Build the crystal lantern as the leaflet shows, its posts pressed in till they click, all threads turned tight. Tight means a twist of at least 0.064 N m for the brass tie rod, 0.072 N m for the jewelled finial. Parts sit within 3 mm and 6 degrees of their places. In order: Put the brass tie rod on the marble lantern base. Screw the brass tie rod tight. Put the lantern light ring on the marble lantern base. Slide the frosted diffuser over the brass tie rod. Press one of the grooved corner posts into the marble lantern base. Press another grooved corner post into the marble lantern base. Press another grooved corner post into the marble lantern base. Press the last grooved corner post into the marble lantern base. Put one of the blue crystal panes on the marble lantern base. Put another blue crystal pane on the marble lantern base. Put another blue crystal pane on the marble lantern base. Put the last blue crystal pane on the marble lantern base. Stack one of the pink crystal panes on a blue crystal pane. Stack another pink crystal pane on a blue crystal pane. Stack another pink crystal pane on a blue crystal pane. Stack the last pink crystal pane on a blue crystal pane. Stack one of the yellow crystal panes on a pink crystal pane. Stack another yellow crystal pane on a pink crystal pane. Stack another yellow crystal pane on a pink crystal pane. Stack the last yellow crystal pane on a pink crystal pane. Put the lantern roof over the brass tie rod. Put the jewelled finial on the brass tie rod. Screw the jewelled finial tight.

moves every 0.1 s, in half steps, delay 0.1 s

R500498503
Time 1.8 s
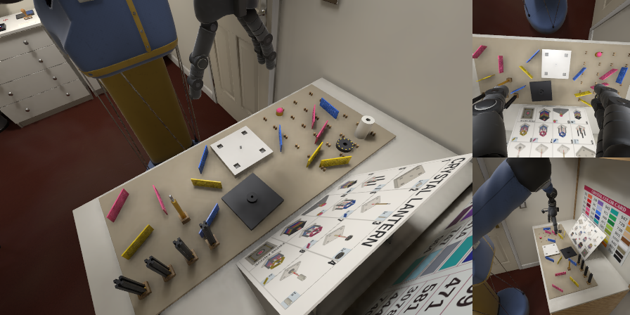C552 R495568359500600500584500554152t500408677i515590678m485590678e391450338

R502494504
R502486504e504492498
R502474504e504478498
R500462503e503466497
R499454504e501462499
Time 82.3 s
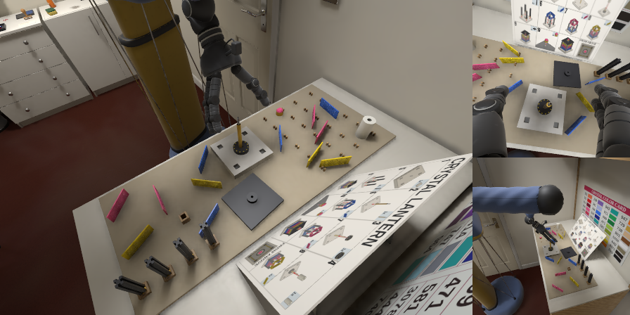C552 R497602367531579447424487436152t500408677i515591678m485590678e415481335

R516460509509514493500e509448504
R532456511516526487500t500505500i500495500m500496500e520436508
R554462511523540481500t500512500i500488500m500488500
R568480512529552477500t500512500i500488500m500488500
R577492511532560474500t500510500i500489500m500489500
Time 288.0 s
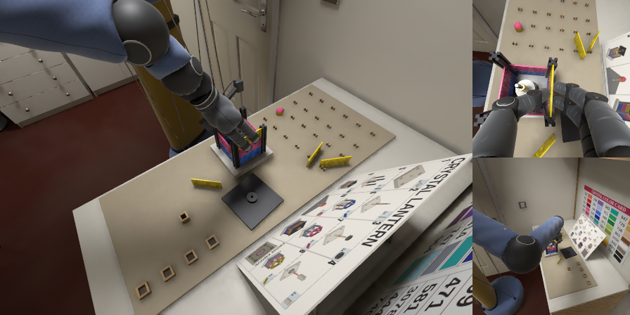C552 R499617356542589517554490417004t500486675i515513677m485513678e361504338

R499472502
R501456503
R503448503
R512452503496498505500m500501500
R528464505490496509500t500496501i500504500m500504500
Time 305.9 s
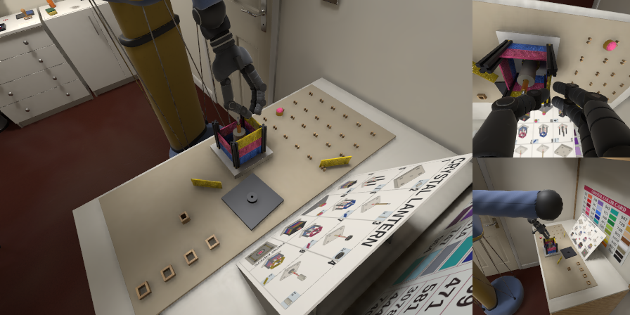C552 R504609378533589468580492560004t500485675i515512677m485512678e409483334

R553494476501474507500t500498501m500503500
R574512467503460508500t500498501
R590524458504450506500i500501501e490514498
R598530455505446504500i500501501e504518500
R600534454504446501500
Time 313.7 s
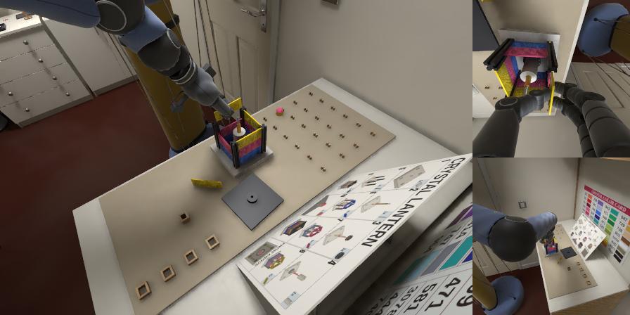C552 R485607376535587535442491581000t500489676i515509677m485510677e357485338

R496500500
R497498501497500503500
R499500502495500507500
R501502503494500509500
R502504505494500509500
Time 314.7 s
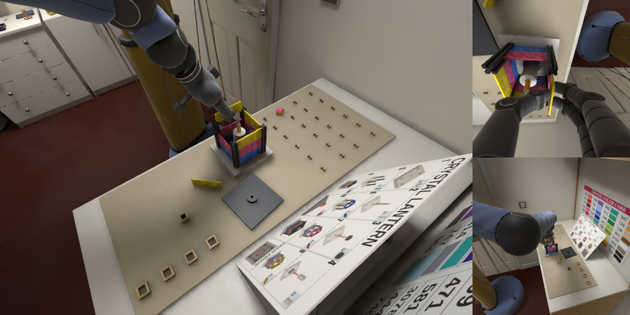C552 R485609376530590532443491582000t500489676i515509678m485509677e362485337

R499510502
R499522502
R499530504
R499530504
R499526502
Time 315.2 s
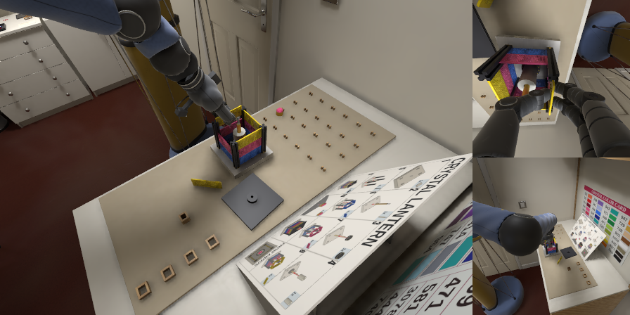C552 R485614377530590532443490582000t500489676i515509677m485509677e363486337

R499516502
hold
R499500502
hold
hold
R499496504
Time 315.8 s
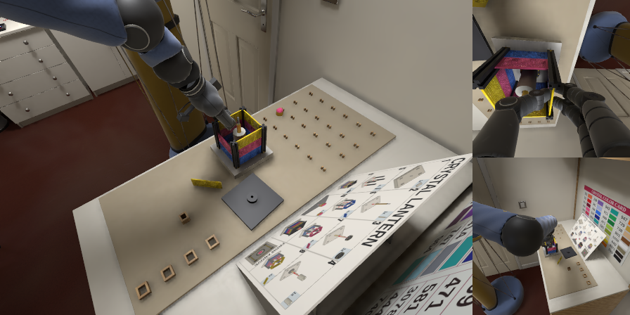C552 R485618377530590531443491582000t500489676i515509678m485509677e365488336

Rt500516492i500486494m500488495
R499496504t500506497i500495498m500496498
Rt500499500i500501500m500501500
Rt500498500i500502500m500502500
Rt500498500i500503500m500502500
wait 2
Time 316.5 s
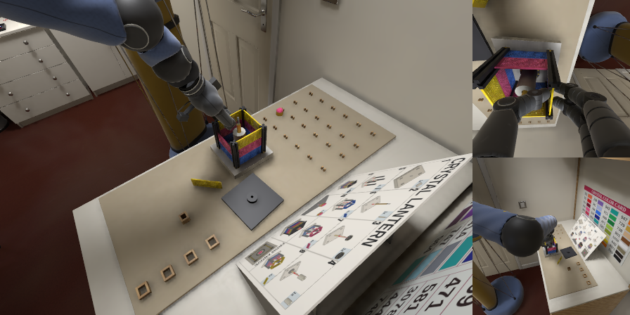C552 R485617377530590531443491582003t500486676i515512678m485512678e364488336

hold
hold
Ri500501500m500501500
Rt500499500i500502500
Rt500498500m500502500
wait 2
R499484504
R498470506
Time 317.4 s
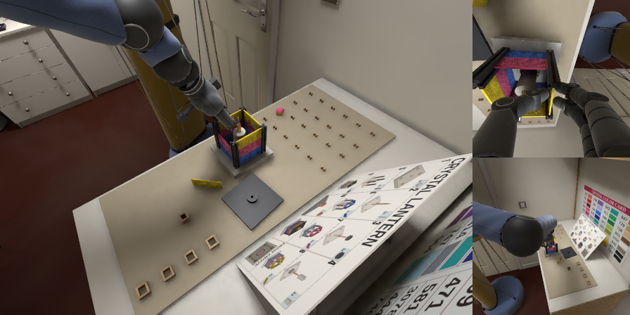C552 R485617377530590531443491582008t500484676i515514678m485514678e364488336

R499456504e486482503
R499448502499500502500t500497500i500503500m500503500e488478502
R497452492501506509500e498474499
R494468478501512520500i500502500e521478496
R489488452499522534500e555478492
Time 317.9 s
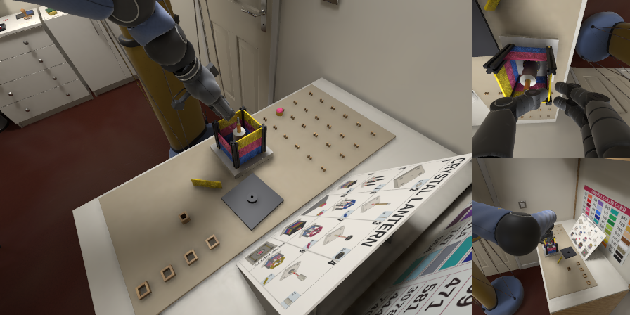C552 R485607376529591531445490583012t500482676i515516678m485516678e362483337

R484506431498532549500e588476486
R478520416493540560500e617476487
R476532410489544565500e644478489
R474544408485546565500
R475546411481544564500
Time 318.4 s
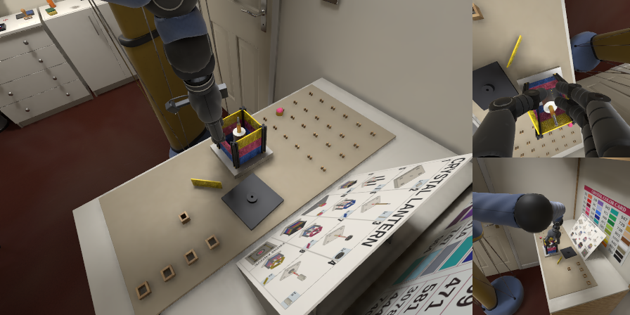C552 R479611357497597525480475595013t500481676i515517678m485517678e384478334

R476558426478538556500
R483556441478530543500
R484554459483520532500
R489548474487512521500e575534511
R494538487491506512500e552528510
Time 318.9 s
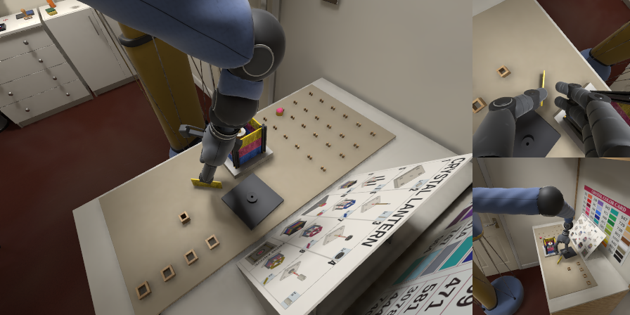C552 R473624338463591518519488597013t500481676i515517678m485517678e416483335

R497524497e531518504
R497512501e514514501
R499506504
R500502504
hold
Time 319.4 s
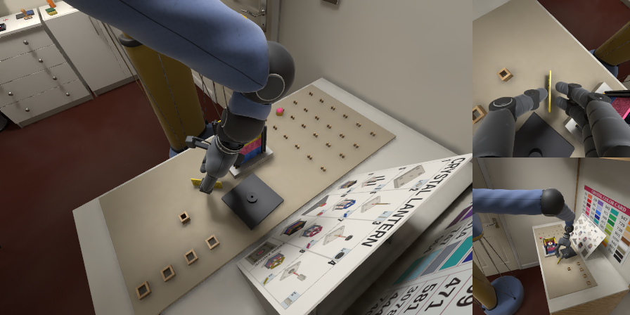C552 R472631336459590516522493597013t500481676i515517678m485517678e422487337

R501498503
hold
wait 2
R499506502
R501518503
R501530503
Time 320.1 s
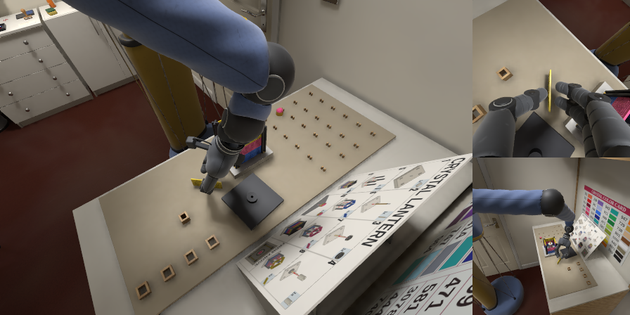C552 R472632336459590516522493597013t500481676i515517678m485517678e422487337

R501534503
R499530504
R499518504
R499508504
hold
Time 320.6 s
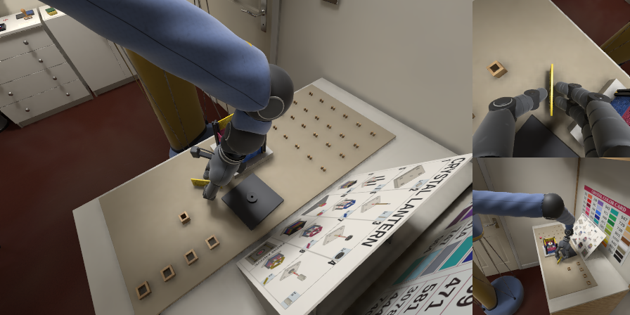C552 R472640336458590516522493597013t500481676i515517678m485517678e425493337

hold
Rt500503500i500496500m500497500
Rt500504500i500495500m500496500
R499496502
Rt500504500i500495500m500496500
Rt500504500i500495500m500496500
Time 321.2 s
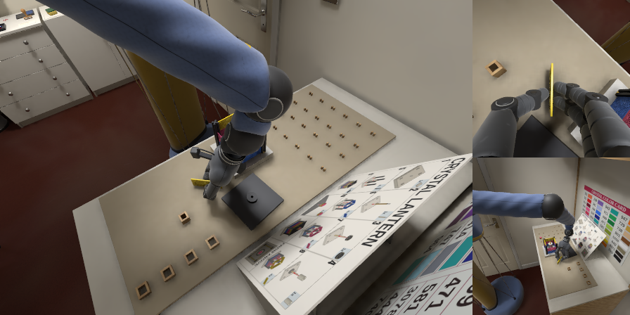C552 R472640336459590516522493597007t500485676i515513678m485514678e425493337

Rt500504500i500495500m500496500
Rt500499500m500496500
Rt500503498i500497498m500498499
Rt500513494i500491495m500492496
Rt500522490i500485493m500486493
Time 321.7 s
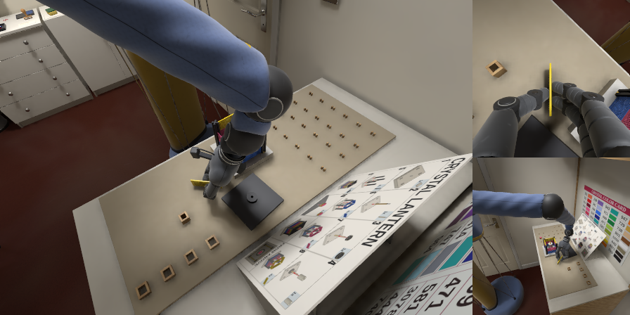C552 R472640336459590516522493597001t500486676i515509678m485510678e425493337

Rt500523488i500483492m500484492
Rt500521489
hold
hold
R499486504
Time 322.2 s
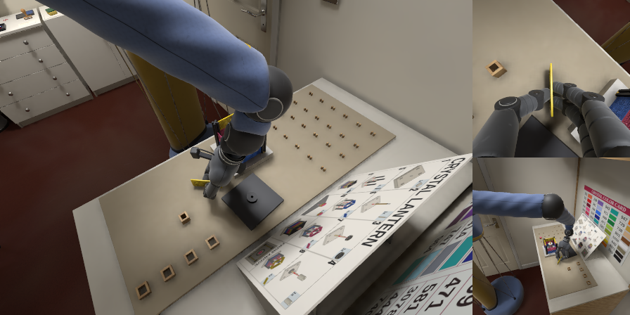C552 R472640336459590516522493597000t500489675i515508677m485510677e425493337

R499478504
R501476507501494498500
R502478512502484494500
R504472517503468486500
R506464522504454480500
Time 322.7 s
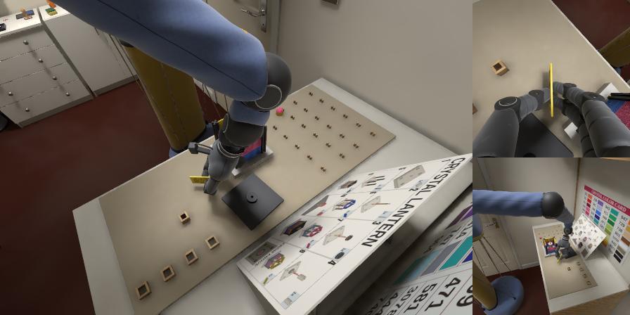C552 R472636337460591513514492599000t500489675i515508677m485510677e423490337

R507458531504442478500e462454493
R507456535504434478500e459452494
R509454536502432479500
R509454536499430480500e438488493
R511452532496430483500e447490494
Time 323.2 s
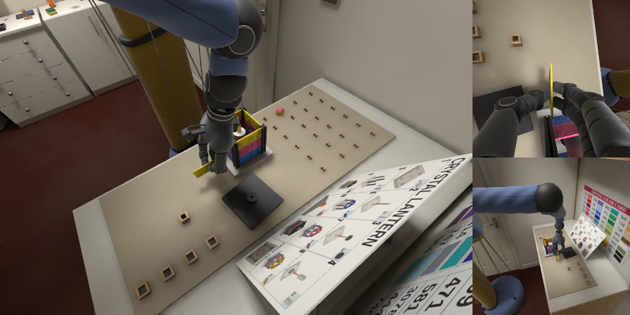C552 R475625344476597497457492590000t500489675i515508677m485510677e411478335

R506456533493428486500
R510458534492428488500
R509458536488430491500
R509456536485430494500e460502497
R509454536483428495500e462510498
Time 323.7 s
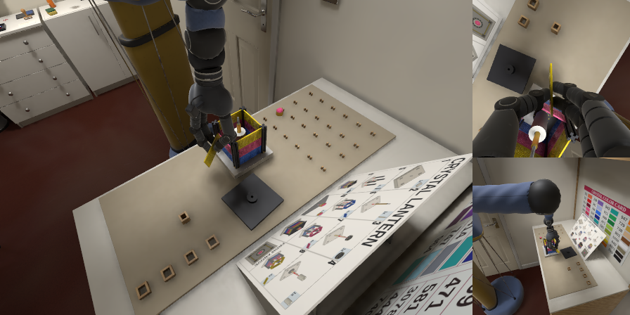C552 R478614352494598479410504544000t500489675i515508677m485510677e401473334

R506456533479430498500e478496500
R508456533478430502500
R510460534475434503500
R508464533474440505500
R506472528476450506500e514492501
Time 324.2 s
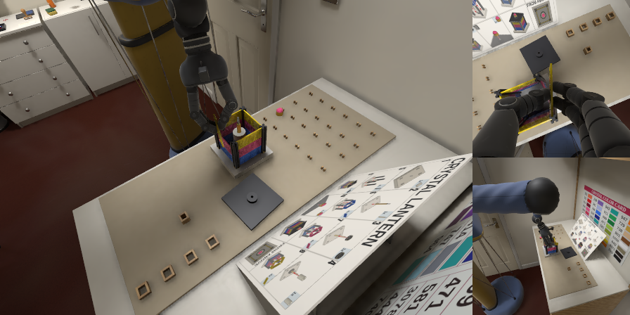C552 R481604360512592462402505481000t500489675i515508677m485510677e397471334

R504484521481460505500e514498501
R504502517485470505500e511508500
R501514513490480504500
R501518509493490501500
R500516506
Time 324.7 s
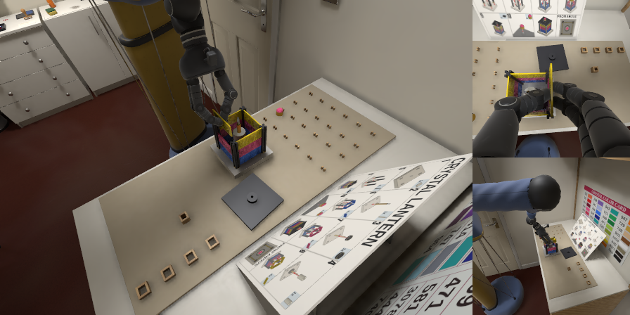C552 R483603364520587454412496453000t500489675i515508677m485510677e403471335

R499512504
R499506504
R500500504
hold
hold
hold
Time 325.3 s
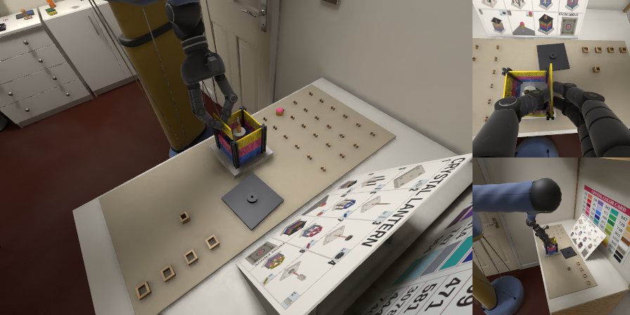C552 R483606364521586454412496453000t500489675i515508677m485510677e404473335

R500496504500498500500
hold
R499496504500500500500
hold
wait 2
R500498504497500503500
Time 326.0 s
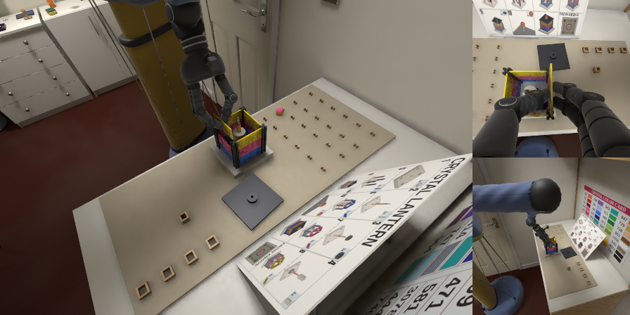C552 R483606364521586454412496452000t500489675i515508677m485510677e404473335

R500500506
R501502507497500503500
R499502504
R499504504
R498504506
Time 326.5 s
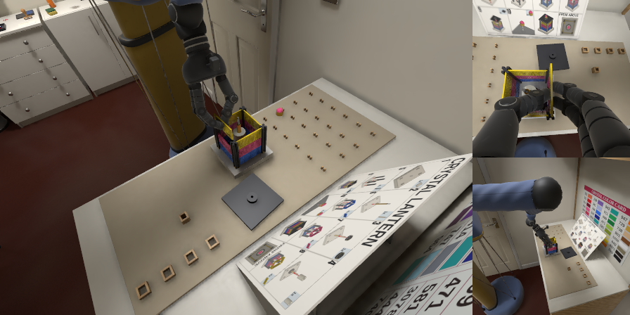C552 R483607364519586452412493452000t500489675i515508677m485510677e408473335

R497502507
R497500507
R498500506503500503500
R500500504507500505500
R502500501509500506500
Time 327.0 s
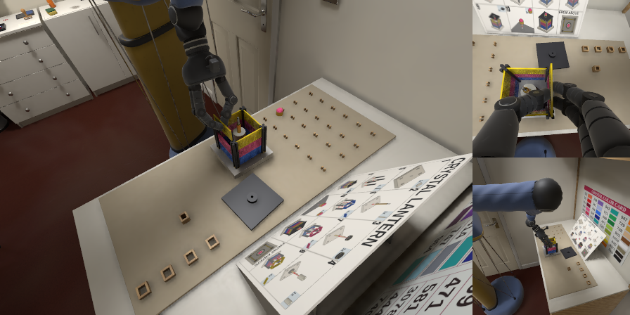C552 R482608364519586453412493452000t500489675i515508677m485510677e409474335

R502502501507500505500
R500502500
R501500503502500501500
hold
hold
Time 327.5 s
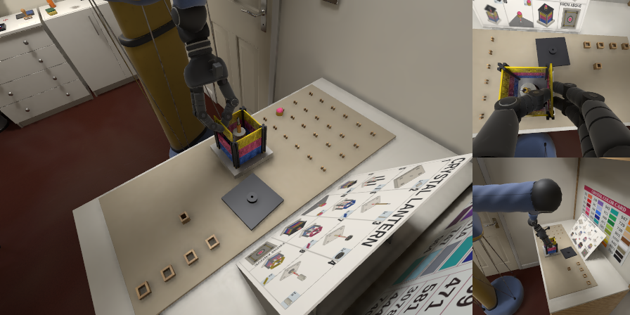C552 R483609364516589457413493452000t500489675i515508677m485510677e406474335

hold
R499510502
R499522502
R499530502e489538496
R501528503e481548494
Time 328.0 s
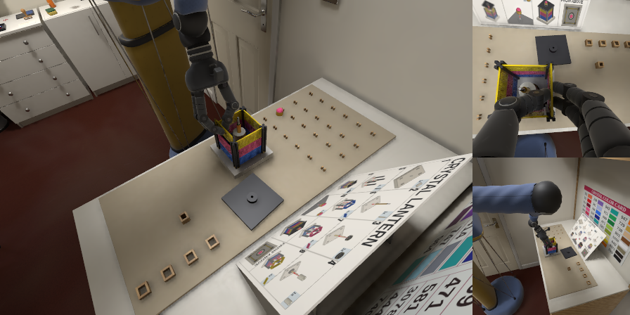C552 R483612364516589458413493452000t500489675i515508677m485510677e406476335

R499522502e476542495
R499514502e484522498
R501508503e488514497
R501502503e487508499
hold
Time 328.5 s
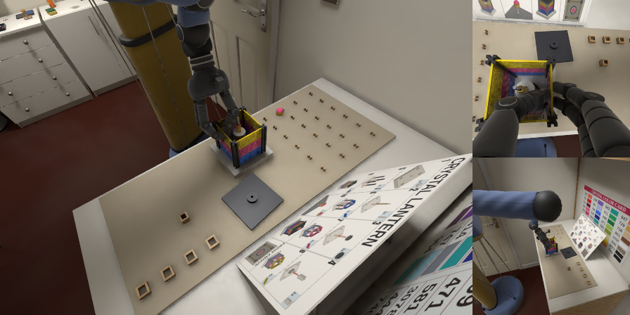C552 R483618364516589458413493452000t500489675i515508677m485510677e405483334

hold
R499496502
R497494501t500515493i500486494m500488495
Rt500505498i500495498m500496498
Rt500499500i500501500m500501500
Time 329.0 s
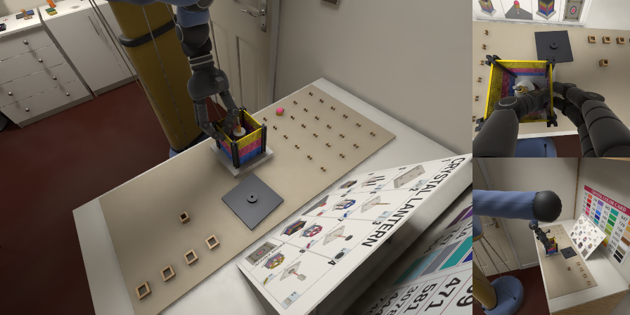C552 R483617364516589458413493452000t500489676i515508678m485510677e404483334

Rt500498500i500502500m500502500
Ri500502500m500502500
hold
Ri500501500
R500496504t500501499
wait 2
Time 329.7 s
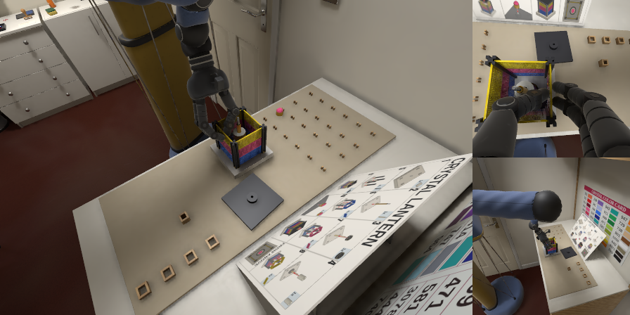C552 R482617364516589458413493452003t500486676i515511678m485512677e404483334

hold
R499486504
R497472503
R497452501t500501499
R499440502500502500500t500497499i500505500m500504500
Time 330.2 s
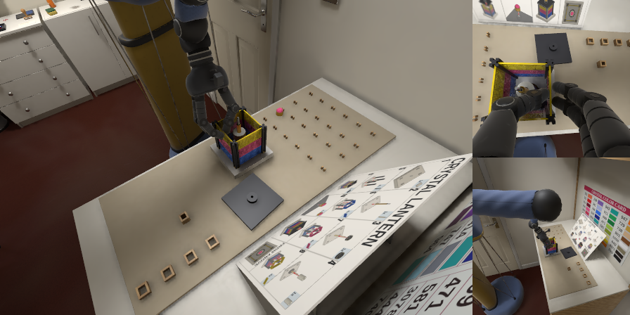C552 R482614364516589458413493452004t500485676i515511678m485512677e403482334

R503440497503506499500t500487500i500515500m500513500
R509450488506514496500t500482501i500518501m500516501e470470501
R515468474512526492500t500487501i500514500m500513501
R522484461519536490500i500507500
R528496447524550488500
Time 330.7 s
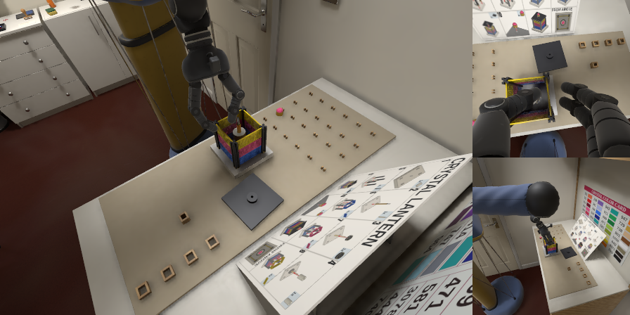C552 R484602359515591461407500464036t500469676i515528678m485527678e397474334

R534502436529560488500
R536508431530564488500t500500501m500501500e483508500
R538514431528566490500e498510499
R536522431526568493500
R536534432526568495500
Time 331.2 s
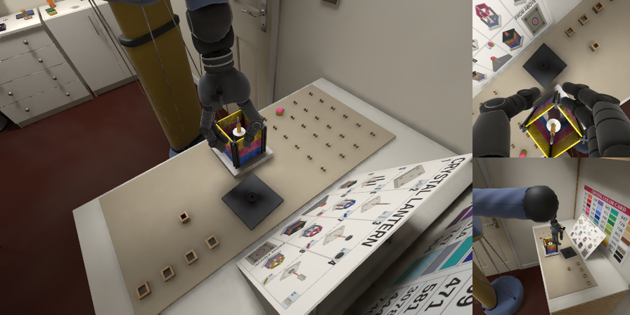C552 R493605342507598480403511522038t500469677i515529678m485529678e393476334

R536546432524568499500
R532560435523564501500
R527570448517552500500
R519572464510538502500
R509562482504522501500e533536504
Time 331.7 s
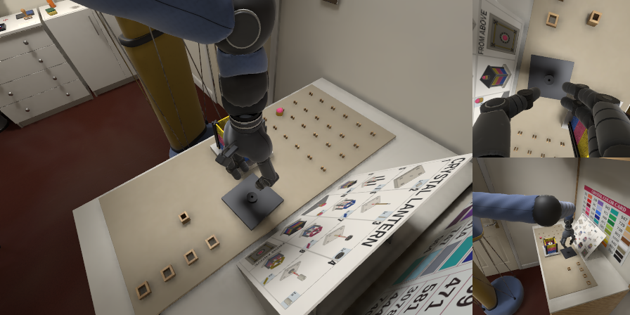C552 R501621325500600498430502571038t500469677i515529678m485529678e402486334

R503550493503510499500
R500532500
R499522504498500499500
R501510503
R501504503
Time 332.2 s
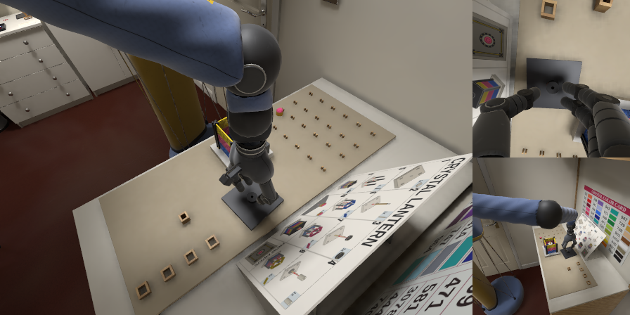C552 R502632323500600500435500576038t500469677i515529678m485529678e407493334

hold
hold
R499498504
hold
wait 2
R499504504
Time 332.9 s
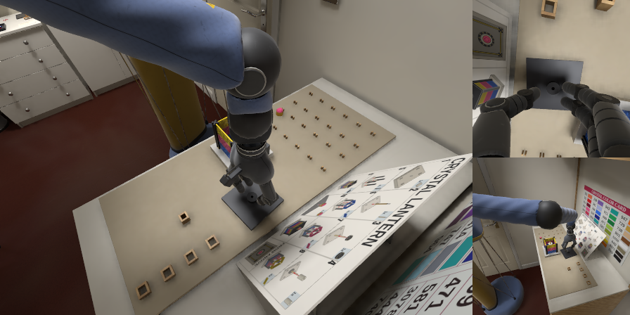C552 R502633323500600500435500576038t500469677i515529678m485529678e408493334

R498512506
R498522506
R499528504
R499524502
R499514504
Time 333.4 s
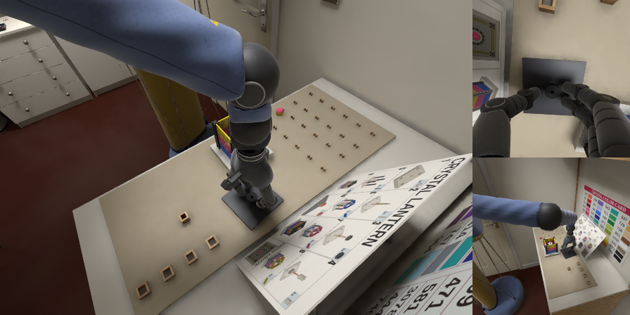C552 R502638324500600500435500576038t500469677i515529678m485529678e409496335

R499504504
hold
hold
Rt500505500i500496500m500496500
Rt500506500i500495500m500495500
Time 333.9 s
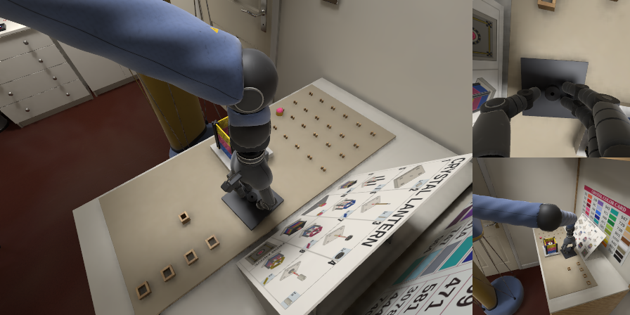C552 R502640324500600499435501576038t500469677i515529678m485529678e409497335

hold
Rt500506500i500495500m500495500
Rt500506500i500495500m500495500
Rt500506500i500495500m500495500
Rt500506500i500499500m500495500
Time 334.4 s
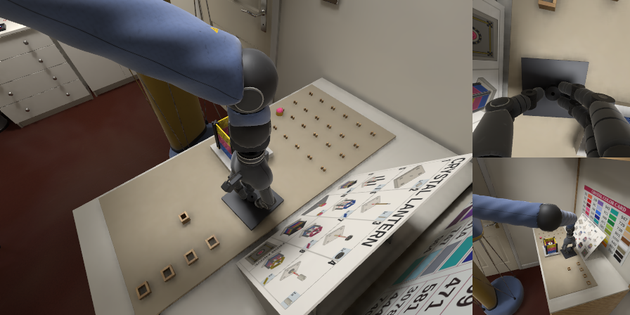C552 R502640323500600499435501576023t500476677i515522678m485522678e409497335

Rt500502500m500499500
Rt500506498i500496499m500496499
Rt500510496i500492497m500493497
Rt500512495i500490497m500490497
Rm500491497
Rt500512496i500490497m500490497
hold
Ri500491497
R499496504
R499486504
R499470504
R499446504500502500500
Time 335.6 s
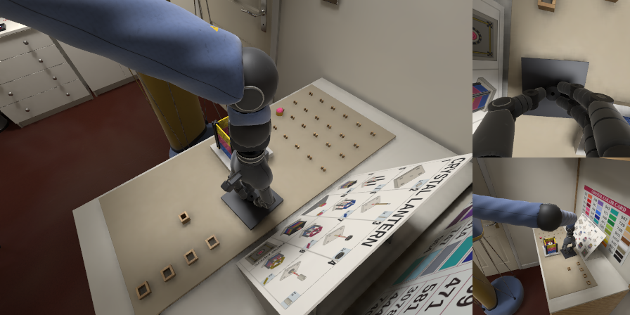C552 R502638324500600500435500576019t500479677i515520678m485520678e409497335

R498432506e488468497
R499424508500506500500e488464497
R500424511502508501500e493468497
R497428514501512503500
R498428516499516502500
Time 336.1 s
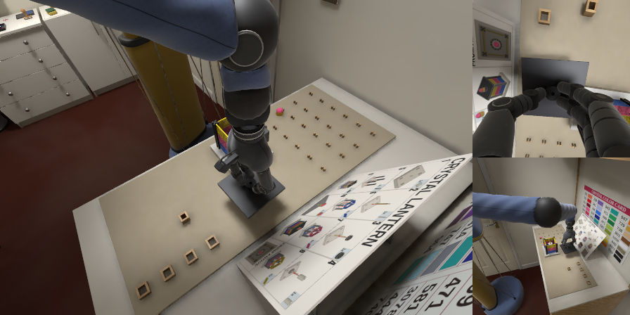C552 R502621325501600500439500579019t500479677i515520678m485520678e404489334

R497430523500522500500
R495428528500530500500
R491428544501544503500
R490430556501558503500e489464500
R491442565500568500500e495454502
